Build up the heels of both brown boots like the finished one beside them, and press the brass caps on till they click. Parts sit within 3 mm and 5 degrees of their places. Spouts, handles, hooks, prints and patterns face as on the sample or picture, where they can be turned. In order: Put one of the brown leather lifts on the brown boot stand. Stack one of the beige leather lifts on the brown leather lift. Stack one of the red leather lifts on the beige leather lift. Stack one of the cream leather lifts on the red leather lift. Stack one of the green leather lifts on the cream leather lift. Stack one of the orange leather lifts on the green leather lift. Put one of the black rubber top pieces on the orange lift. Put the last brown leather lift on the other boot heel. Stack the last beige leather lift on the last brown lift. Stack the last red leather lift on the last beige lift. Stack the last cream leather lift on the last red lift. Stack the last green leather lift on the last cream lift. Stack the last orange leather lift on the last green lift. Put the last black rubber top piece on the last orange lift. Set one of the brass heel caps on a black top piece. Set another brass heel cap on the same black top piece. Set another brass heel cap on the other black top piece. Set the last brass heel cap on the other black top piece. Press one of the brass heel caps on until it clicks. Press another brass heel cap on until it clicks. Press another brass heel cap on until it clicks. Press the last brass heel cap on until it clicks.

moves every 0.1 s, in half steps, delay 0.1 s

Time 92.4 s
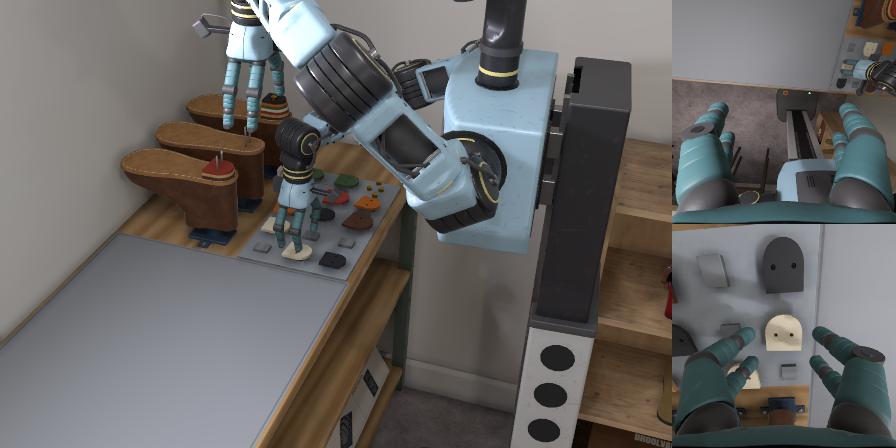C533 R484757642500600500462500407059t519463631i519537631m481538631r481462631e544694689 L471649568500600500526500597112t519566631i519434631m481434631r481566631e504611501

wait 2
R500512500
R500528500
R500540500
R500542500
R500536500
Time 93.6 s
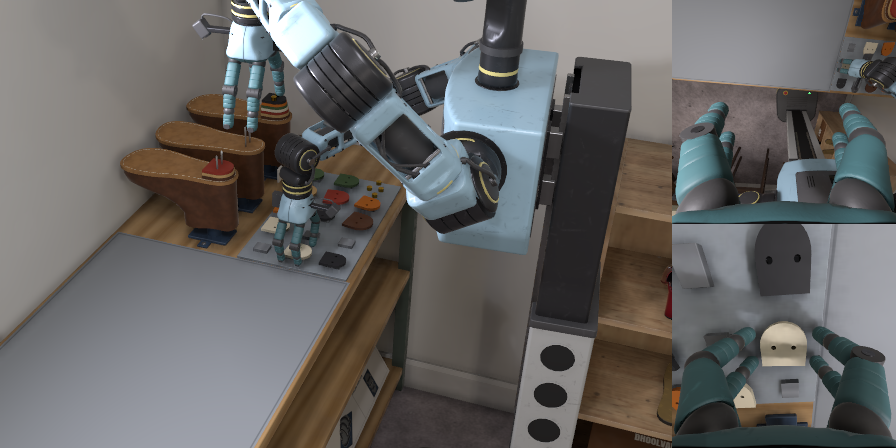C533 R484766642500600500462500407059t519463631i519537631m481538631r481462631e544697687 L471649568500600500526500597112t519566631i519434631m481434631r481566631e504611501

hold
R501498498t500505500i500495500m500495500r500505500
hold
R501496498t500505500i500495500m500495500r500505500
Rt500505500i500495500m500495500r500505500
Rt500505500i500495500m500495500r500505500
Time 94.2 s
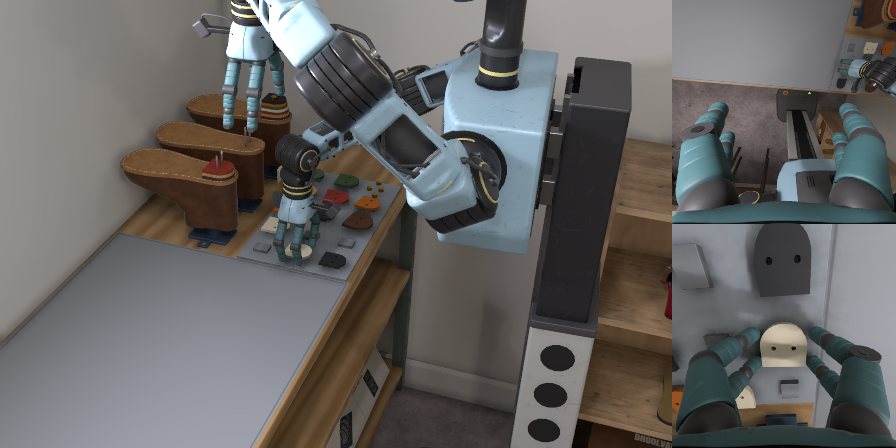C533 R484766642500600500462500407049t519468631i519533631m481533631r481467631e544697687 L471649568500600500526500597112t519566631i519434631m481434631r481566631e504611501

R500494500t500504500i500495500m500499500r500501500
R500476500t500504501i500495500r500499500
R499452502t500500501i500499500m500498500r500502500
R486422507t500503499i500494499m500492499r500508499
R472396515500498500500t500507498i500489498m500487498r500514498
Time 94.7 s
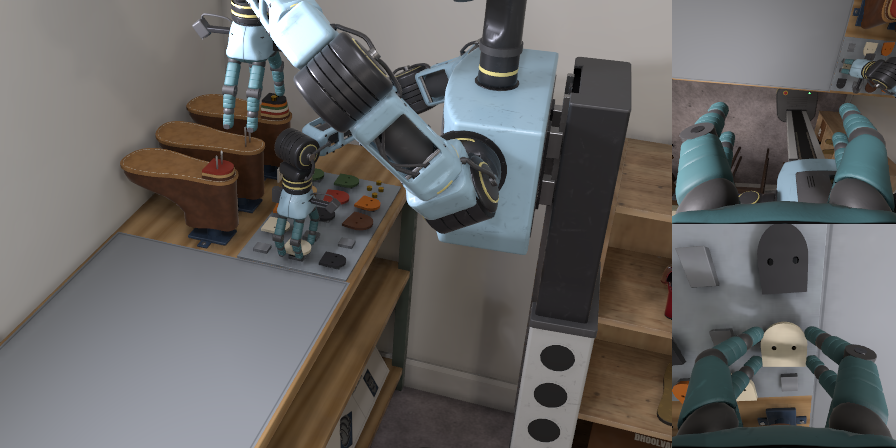C533 R484762642500600500462500407042t519471632i519529631m481533631r481467631e544696688 L471649568500600500526500597112t519566631i519434631m481434631r481566631e504611501

R458378522500496500500t500509498i500486497m500485497r500515497
R449370527t500508498i500487497
R446368531501494498500
R443366531
R438368531500496500500
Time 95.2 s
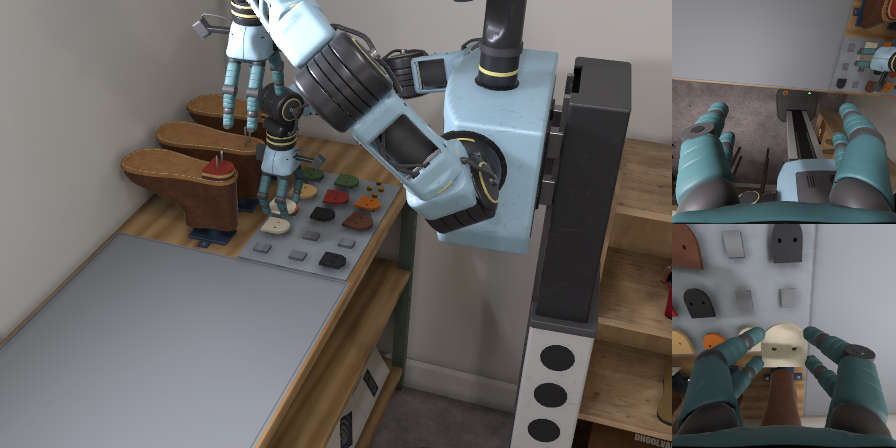C533 R475739647500600500465500406039t519473631i519528631m481531631r481469631e539689689 L471649568500600500526500597112t519566631i519434631m481434631r481566631e504611501

R432374532500496500500
R427394535500496500500
R425414534
R437442529
R452464520
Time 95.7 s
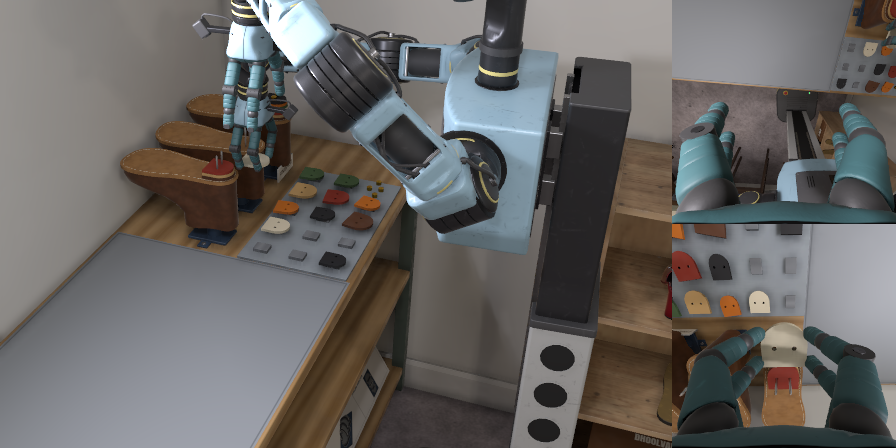C533 R461718654501600500467500406039t519473631i519528631m481531631r481469631e530679685 L471649568500600500526500597112t519566631i519434631m481434631r481566631e504611501

R474482512
R488492505
hold
hold
hold
hold
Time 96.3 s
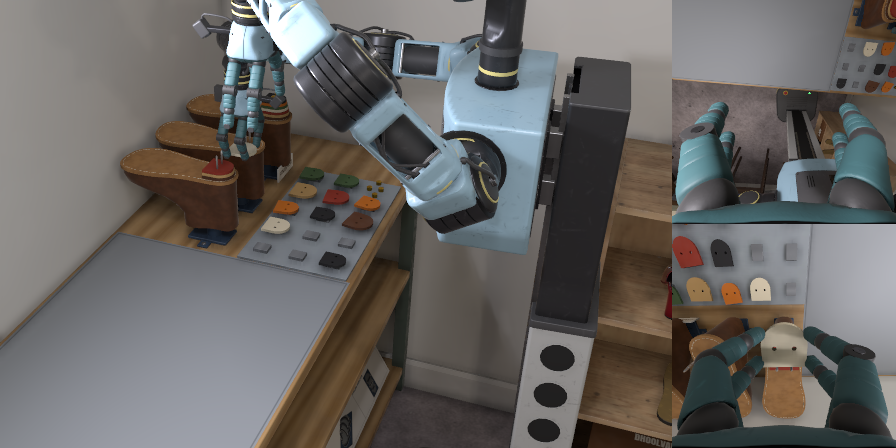C533 R456714656500600500467500406039t519473631i519528631m481531631r481469631e526676682 L471649568500600500526500597112t519566631i519434631m481434631r481566631e504611501

hold
R485500506
R467498512
R448498519
R438500521
R444506521502498501500
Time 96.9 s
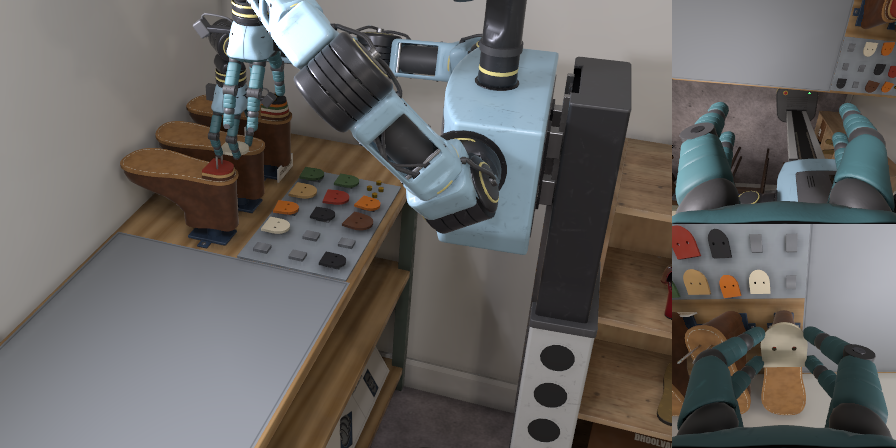C533 R450714658500600500467500406039t519473631i519528631m481531631r481469631e523674680 L471649568500600500526500597112t519566631i519434631m481434631r481566631e504611501

R456514515
R475518511
R488520505
R497520503
R502522501
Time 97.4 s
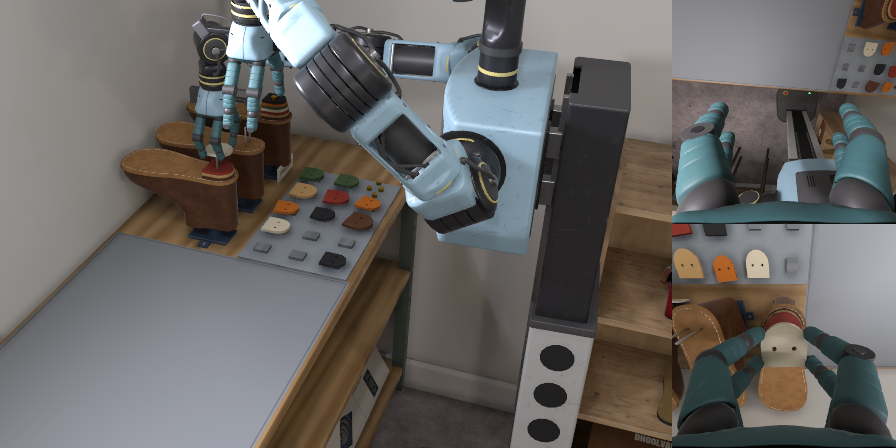C533 R443717660500600500468500405039t519473631i519528631m481531631r481469631e518672673 L471649568500600500526500597112t519566631i519434631m481434631r481566631e504611501

R503530500
R503538500
R503536500
R503530500
hold
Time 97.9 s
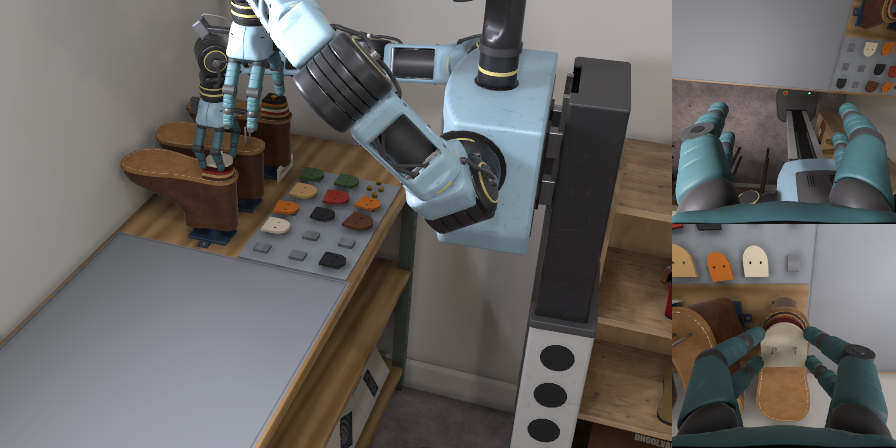C533 R443724660500600500468500405039t519473631i519528631m481531631r481469631e518675673 L471649568500600500526500597112t519566631i519434631m481434631r481566631e504611501

R503510500
hold
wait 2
Rt500505499i500491498m500489498r500510498
R501500498t500502500i500497500m500496500r500504500
Rt500499500i500501500m500501500r500499500
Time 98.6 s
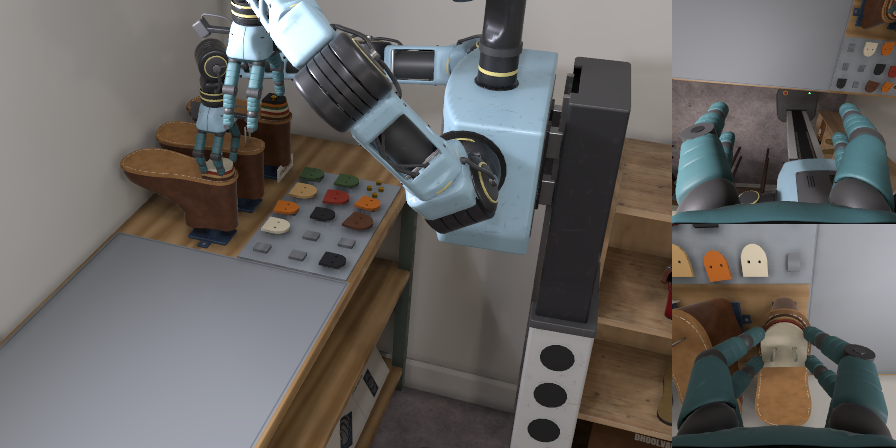C533 R443726661500600500468500405039t519473631i519528631m481532631r481469631e519676673 L471649568500600500526500597112t519566631i519434631m481434631r481566631e504611501

R504496498t500497500i500503500m500503500r500497500
R508480499t500495500i500505500m500505500r500495500
R517464501t500492500i500508500m500506500r500494500
R550462508t500494500i500506500m500503500r500497500
R587470515m500500499
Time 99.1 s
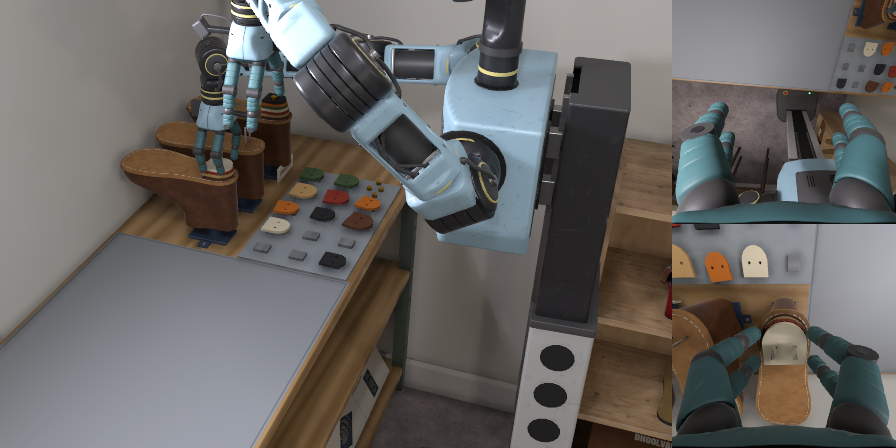C533 R443724661500600501468500405050t519467631i519533631m481536632r481464631e519675674 L471649568500600500526500597112t519566631i519434631m481434631r481566631e504611501

R618488528m500499500r500501500
R631504539m500499500
R631522555
R623536568
R611546579
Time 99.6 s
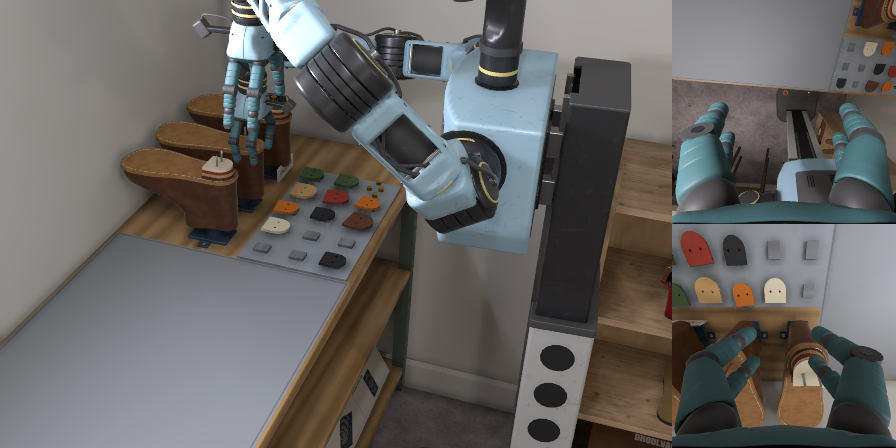C533 R463722666499600501468500405056t519464631i519536631m481536631r481463631e535678690 L471649568500600500526500597112t519566631i519434631m481434631r481566631e504611501

R602554587
R598558592
R594560594
R593558595
R591558594
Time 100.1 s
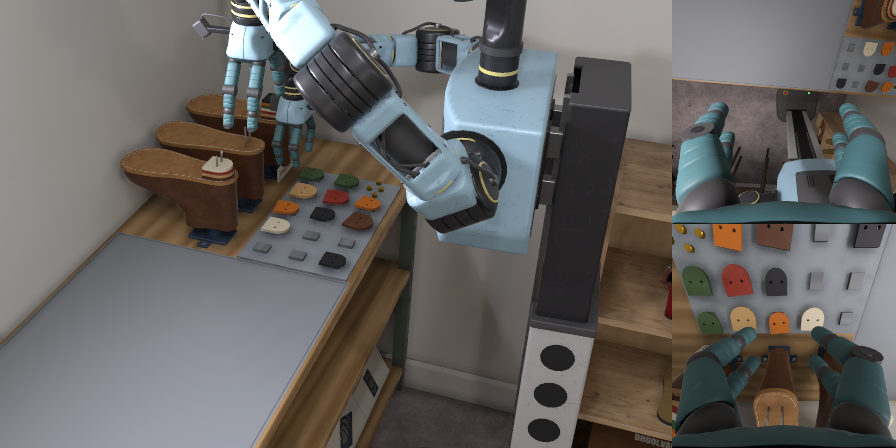C533 R482732682499600500468500405057t519464631i519536631m481536631r481464631e557679701 L471649568500600500526500597112t519566631i519434631m481434631r481566631e504611501

R591558594
R591560594501502498500
R587564596
R581568593
R566568586
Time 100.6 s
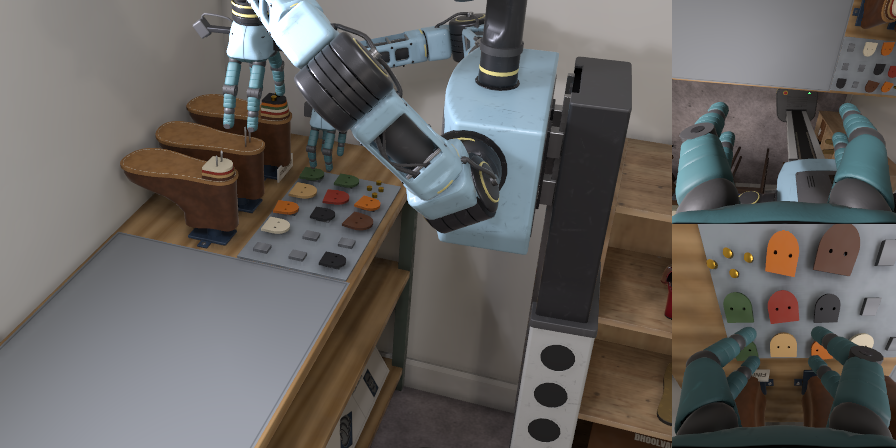C533 R500744701500600500467500405057t519464631i519536631m481536631r481464631e575673705 L471649568500600500526500597112t519566631i519434631m481434631r481566631e504611501

R551566573
R535554555
R522540536
R513522519
hold
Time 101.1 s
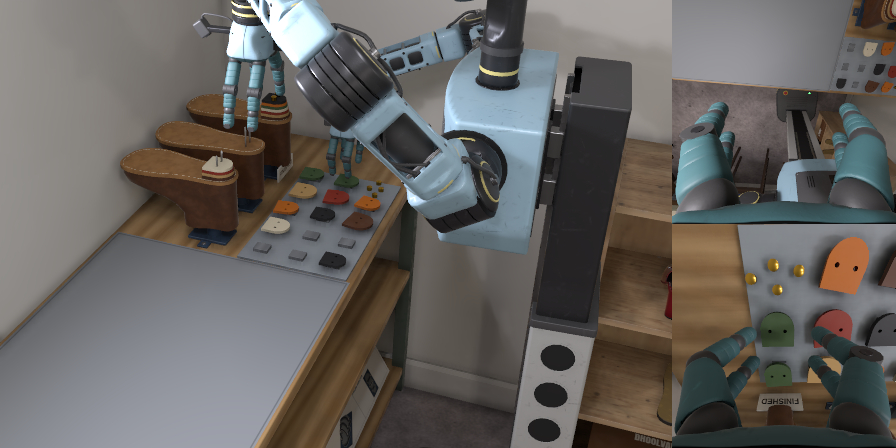C533 R509756715500600500467500406057t519464631i519536631m481536631r481464631e580672705 L471649568500600500526500597112t519566631i519434631m481434631r481566631e504611501

hold
hold
hold
R501498498
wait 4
R500498497
hold
hold
hold
R500512497
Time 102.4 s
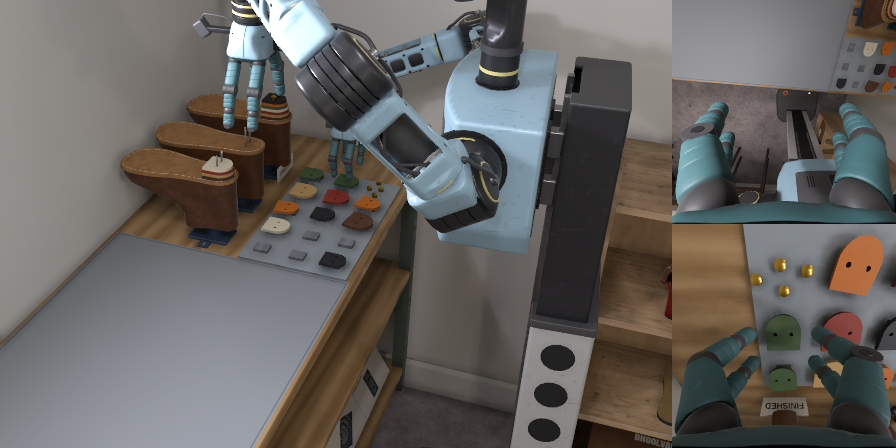C533 R510757716500600500467500406057t519464631i519536631m481536631r481464631e579672705 L471649568500600500526500597112t519566631i519434631m481434631r481566631e504611501

R500526497
R500538497
R501542498
R501536498
R501528498
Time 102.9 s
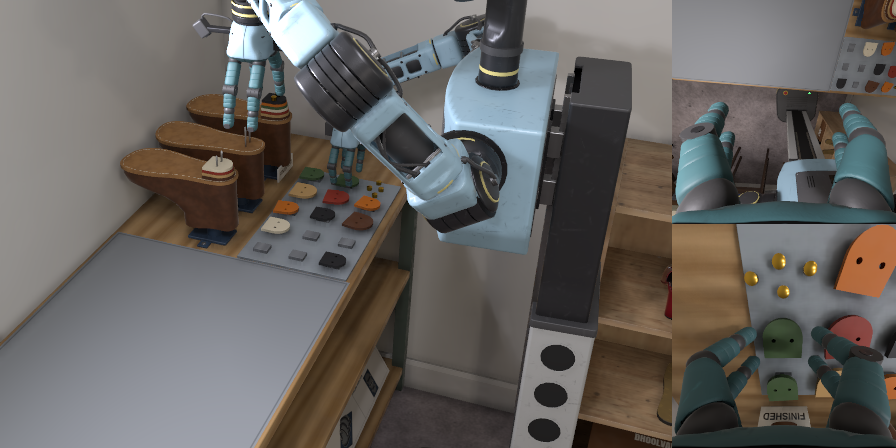C533 R510763716500600500467500406057t519464631i519536631m481536631r481464631e578674705 L471649568500600500526500597112t519566631i519434631m481434631r481566631e504611501

R501516498
hold
hold
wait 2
Rt500505501i500495500m500495500r500505500
hold
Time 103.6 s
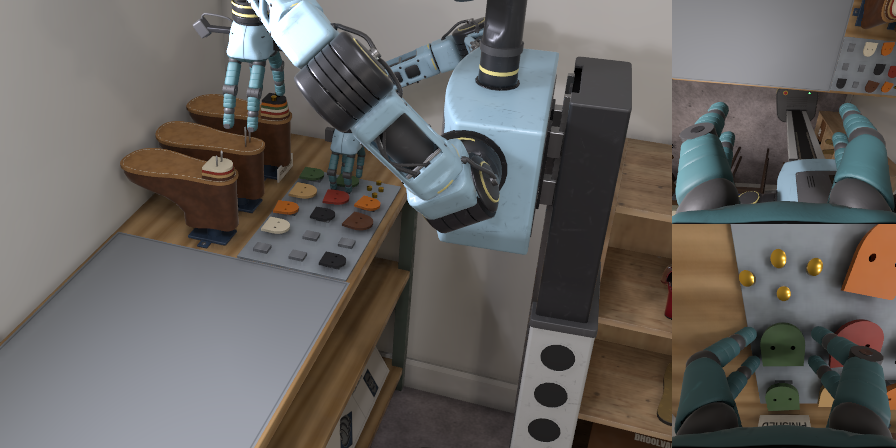C533 R510766716500600500467500406057t519464631i519536631m481536631r481464631e577676704 L471649568500600500526500597112t519566631i519434631m481434631r481566631e504611501

R501496498t500505500i500495500m500495500r500505500
Rt500505500i500495500m500495500r500505500
Rt500506500i500495500m500495500r500505500
R501492496t500505500i500495500m500499500r500501500
R501474496t500501500i500494500
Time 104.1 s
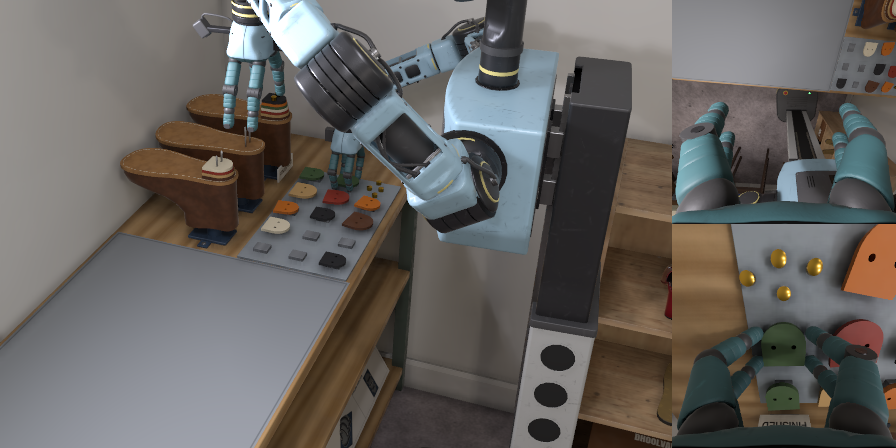C533 R510766716500600500467500406042t519472631i519530631m481531632r481469631e577676704 L471649568500600500526500597112t519566631i519434631m481434631r481566631e504611501

R496452489t500502499i500497499m500496499r500504499
R479432469t500506498i500493498m500490498r500510498
R459418443t500510498i500488497m500486497r500515497
R442414420t500510498i500486497m500485497r500515497e470494501
R430414406e457506498
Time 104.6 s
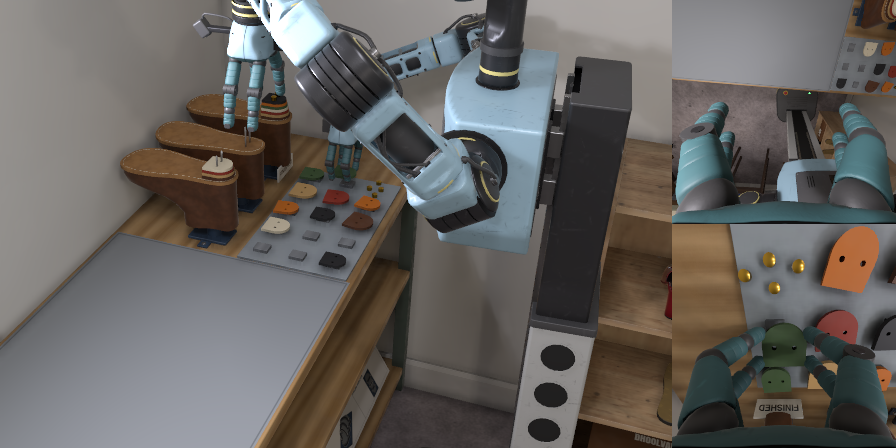C533 R507758713500600501467501406037t519474631i519527631m481531631r481470631e578674705 L471649568500600500526500597112t519566631i519434631m481434631r481566631e504611501

R425416399m500484497
R424418395
R424418395
R424418395
R424416395
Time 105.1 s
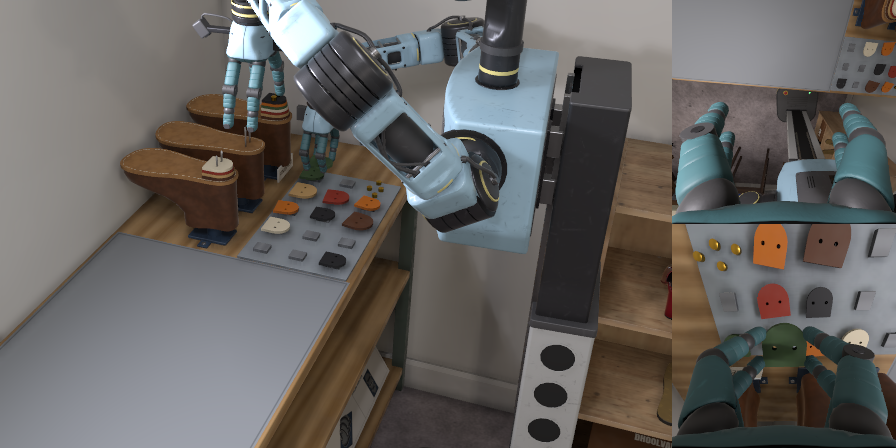C533 R493742694500600501467501406037t519474631i519527631m481530631r481471631e568676704 L471649568500600500526500597112t519566631i519434631m481434631r481566631e504610501

R424418395
R424418395
R421420395
R414424397
R407432402
